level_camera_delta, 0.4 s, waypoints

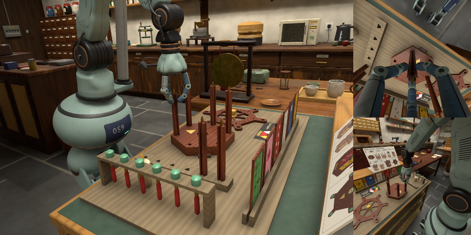R -23 234 790, 1 100 0, 53 0 85, 20, tips 0 -18 146, 16 9 146, -16 9 146. Base. Camera 1212, -2 36 93, 100 6 0

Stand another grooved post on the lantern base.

R503446492501501500514t500493501i506504501m495504500
